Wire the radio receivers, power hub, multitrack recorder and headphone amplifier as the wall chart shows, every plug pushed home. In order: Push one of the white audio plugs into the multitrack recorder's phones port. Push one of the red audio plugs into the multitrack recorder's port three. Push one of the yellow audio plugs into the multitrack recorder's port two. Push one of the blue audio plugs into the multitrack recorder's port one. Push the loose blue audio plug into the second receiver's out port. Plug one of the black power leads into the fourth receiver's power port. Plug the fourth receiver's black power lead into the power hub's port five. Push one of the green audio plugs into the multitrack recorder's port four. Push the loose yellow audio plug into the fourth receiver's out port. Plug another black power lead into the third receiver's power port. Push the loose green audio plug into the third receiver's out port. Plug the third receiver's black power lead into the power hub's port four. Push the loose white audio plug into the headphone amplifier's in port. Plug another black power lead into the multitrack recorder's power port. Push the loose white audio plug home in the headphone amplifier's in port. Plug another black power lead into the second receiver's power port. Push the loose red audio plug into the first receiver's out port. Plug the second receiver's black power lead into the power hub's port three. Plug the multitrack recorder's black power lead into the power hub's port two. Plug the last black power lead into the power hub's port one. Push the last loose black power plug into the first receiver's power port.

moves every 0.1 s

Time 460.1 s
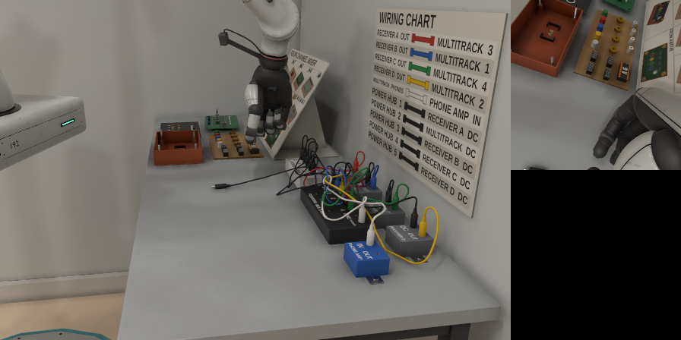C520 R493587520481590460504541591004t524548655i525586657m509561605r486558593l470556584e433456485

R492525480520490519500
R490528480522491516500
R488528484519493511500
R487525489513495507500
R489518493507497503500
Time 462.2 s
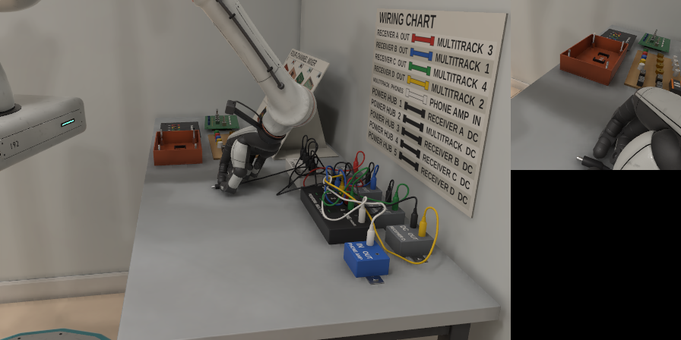C520 R476612510459591490477500597004t524548655i525585657m509562606r486558593l470556584e447477475

Rt500502500i500497500
Rt500505500i501495500
Ri501495500
Rt500504500i501494500
Rt500503500i500494500
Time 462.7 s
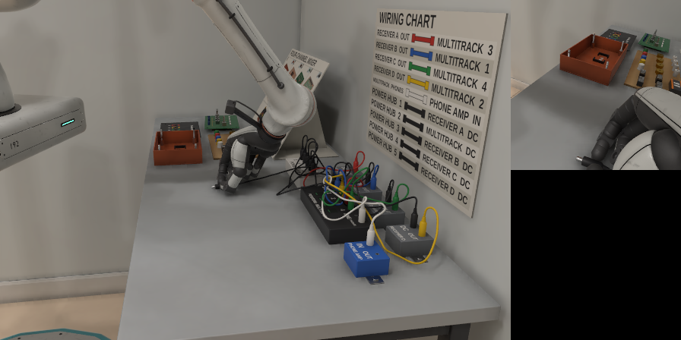C520 R476611510459591490477500597000t524553655i526581657m509562606r486558593l470556584e447477475

Rt500500499i500498498m500500499
Rt500502498i500498497m500500496r500500496l501501497
R499497499m500499495
R499494500t501504498i501496499m500500495r500500496l501501496
R499490500t501504499m500500495r500500496l500500497
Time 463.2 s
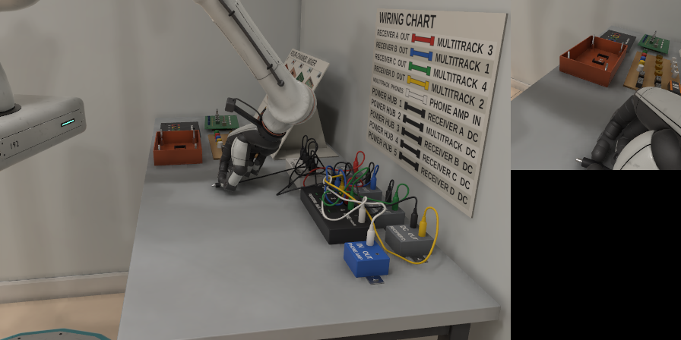C520 R477610510459591490477500597000t524553654i526579656m509561601r486558589l470557581e447476475

R499489499m500500495r500500496l500501497
R499491499i500497499m500500496r500501496l500501497
Rm500500496r500501496l501501497
Rm500501497l500501497
Rr499501497
Rr499501499
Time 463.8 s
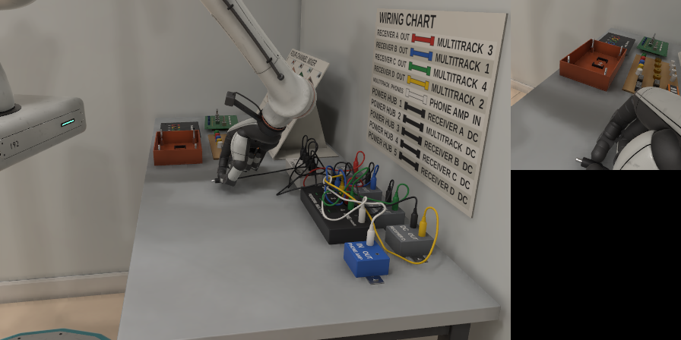C520 R476607510459591490477500597000t525553655i526579657m509562593r486558583l469558576e446474475

R499495499t501505498i501496498m500501499r500502499
R500489500499500500500i501495498m500501497r500502498l501500498
R503478502494501498500t501506497l500501498
R507469505488502495500r500501498l500501498
R513463508481502489500i501495497m500501499
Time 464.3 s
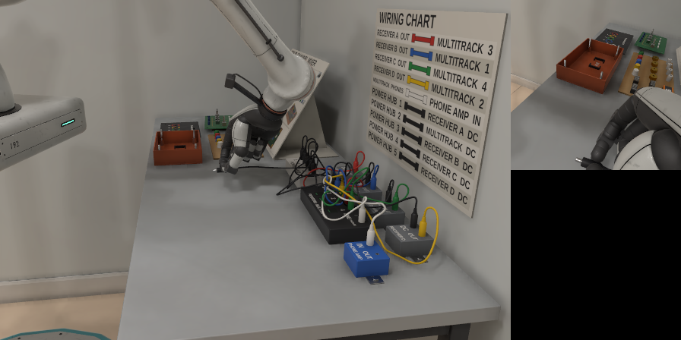C520 R478601511460591485479507597000t525553655i526579657m509563590r486561581l469559573e442466477

R519464510475503484500t501508496i501494496
R522468512474504481500t501509496i501492496
R523472512474503478500t501510495m500500499r499501499
R522477510476503477500t501511494i502490495
R523479510478505476500t501512494i502489494
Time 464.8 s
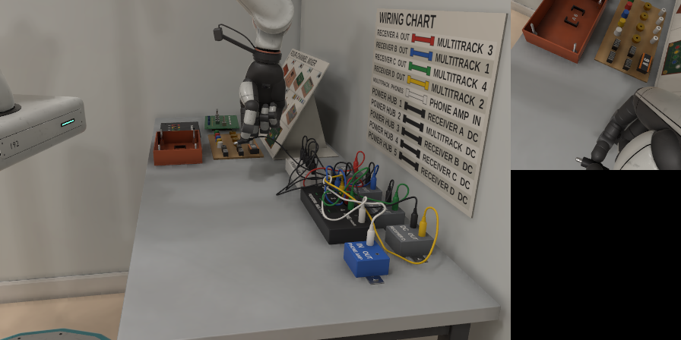C520 R492583514489581443498558582000t524553655i526579657m509564589r485561580l469560573e427451490

R524482510480507477500
R525484510482509478500
R526485509485510476500
R527487508489509474500
R528489507493508473500
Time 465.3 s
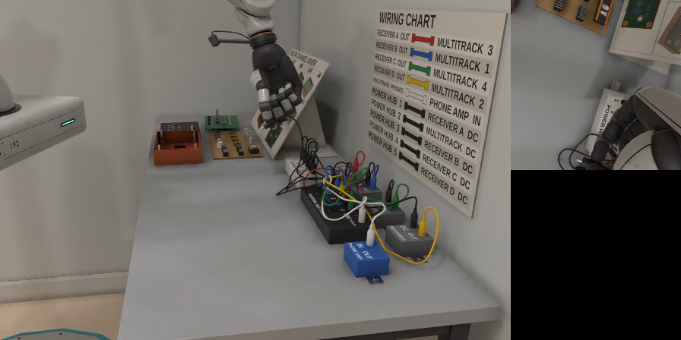C520 R506574517505562422536572560000t524553655i526579657m509564589r485561580l469560573e422452500

R529492506496507473500
R530495506500505473500
R530498506504502474500
R530500505507501476500
R531502504509499478500
